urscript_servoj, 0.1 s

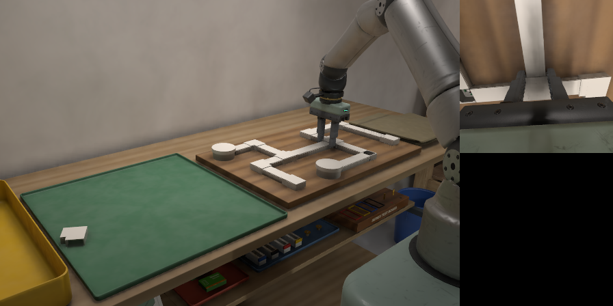R joints 33 52 3 72 -2 55 -120, 588 -336 46, 1 0 -100, 100 -1 1, 34. Torso joints 509. Camera -166 642 477, 72 -58 -37, -63 -78 1
servoj([0.5787, 0.9120, 0.0468, 1.2611, -0.0397, 0.9619, -2.0902])
rq_move(176)
set_torso([0.509])

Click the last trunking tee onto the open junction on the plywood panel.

servoj([0.5787, 0.9133, 0.0467, 1.2615, -0.0397, 0.9603, -2.0902])
rq_move(141)
